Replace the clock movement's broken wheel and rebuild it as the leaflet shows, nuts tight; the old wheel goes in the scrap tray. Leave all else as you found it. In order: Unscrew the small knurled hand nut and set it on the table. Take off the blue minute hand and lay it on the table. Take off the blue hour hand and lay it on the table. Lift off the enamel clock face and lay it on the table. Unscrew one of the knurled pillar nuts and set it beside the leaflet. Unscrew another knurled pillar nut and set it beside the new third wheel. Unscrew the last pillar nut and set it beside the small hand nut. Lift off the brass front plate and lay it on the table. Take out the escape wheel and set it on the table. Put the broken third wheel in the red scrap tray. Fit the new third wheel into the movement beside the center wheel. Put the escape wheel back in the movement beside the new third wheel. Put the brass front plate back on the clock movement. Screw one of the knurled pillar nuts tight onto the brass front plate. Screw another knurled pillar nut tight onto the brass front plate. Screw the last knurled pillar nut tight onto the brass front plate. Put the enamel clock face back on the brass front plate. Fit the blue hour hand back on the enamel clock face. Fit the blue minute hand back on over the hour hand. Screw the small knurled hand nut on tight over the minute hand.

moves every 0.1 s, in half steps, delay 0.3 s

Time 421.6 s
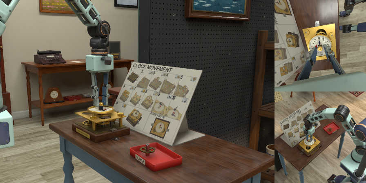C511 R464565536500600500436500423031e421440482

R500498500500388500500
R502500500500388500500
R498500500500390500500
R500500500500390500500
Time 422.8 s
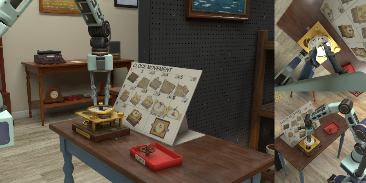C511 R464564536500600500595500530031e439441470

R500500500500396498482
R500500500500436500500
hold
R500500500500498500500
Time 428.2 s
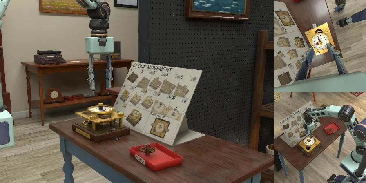C511 R464545536500600501414500449058e415434476

R500490500
hold
hold
hold
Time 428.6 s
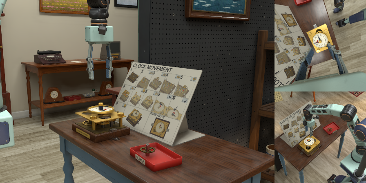C511 R464537536500600500414500449061e413432473

hold
hold
hold
hold
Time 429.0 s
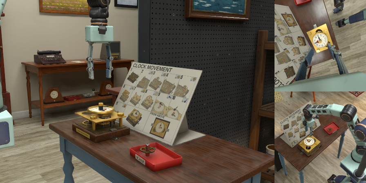C511 R464537536500600500414500449061e414432473

hold
hold
hold
hold
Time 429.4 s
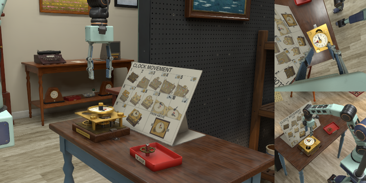C511 R464537536500600500414500449061e414432473

done
